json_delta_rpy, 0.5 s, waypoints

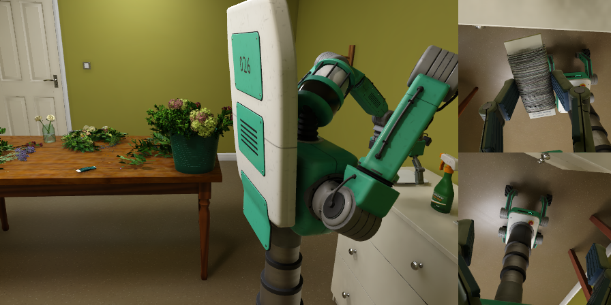R 400 -16 1073, 0 0 -100, 0 -100 0, 116. L 512 260 994, 1 0 -100, 13 -99 0, 39. Base. Camera -423 -905 1474, 23 92 -30, 97 -24 3

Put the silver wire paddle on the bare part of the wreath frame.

{"right": {"position": {"x": 0.1, "y": 0.2, "z": 0.0}, "rotation": {"roll": 0.0, "pitch": -0.1, "yaw": 0.0}}, "left": {"position": {"x": -42.1, "y": 21.6, "z": 26.2}, "rotation": {"roll": 0.2, "pitch": 0.6, "yaw": -0.7}, "grip": 0.26}, "base": {"forward": -0.1, "left": 0.0, "turn_left": 0.0}}
